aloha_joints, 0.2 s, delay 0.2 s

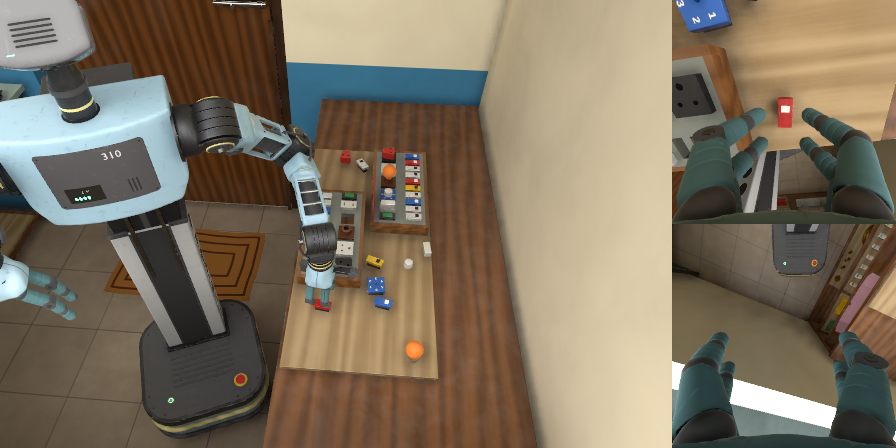R joints 127 44 -101 115 -60 92 159, 380 -130 427, 0 0 -100, 0 100 0, 112, tips 19 -66 131, 19 66 131, -19 66 131, -19 -66 131. L joints -35 37 20 124 -139 94 -24, 273 397 83, -1 1 -100, 86 -51 -1, 36, tips 19 26 131, 19 -27 131, -19 -26 131, -19 26 131. Torso joints 806. Base. Camera 926 226 1132, -62 20 -76, 30 95 0
[-0.616, 0.649, 0.357, 2.165, -2.419, 1.638, -0.423, 0.33, 0.019, 0.026, 0.131, 0.019, -0.027, 0.131, -0.019, -0.026, 0.131, -0.019, 0.026, 0.131, 2.209, 0.761, -1.767, 2.002, -1.052, 1.614, 2.779, 1.00, 0.019, -0.066, 0.131, 0.019, 0.066, 0.131, -0.019, 0.066, 0.131, -0.019, -0.066, 0.131, 0.806, 0.000, 0.000, 0.000]

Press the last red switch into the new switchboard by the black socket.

[-0.611, 0.647, 0.334, 2.139, -2.428, 1.604, -0.432, 0.33, 0.019, 0.026, 0.131, 0.019, -0.027, 0.132, -0.019, -0.026, 0.131, -0.019, 0.027, 0.131, 2.208, 0.760, -1.767, 2.002, -1.052, 1.614, 2.778, 1.00, 0.019, -0.066, 0.131, 0.019, 0.066, 0.131, -0.019, 0.066, 0.131, -0.019, -0.066, 0.131, 0.806, 0.000, 0.000, 0.000]
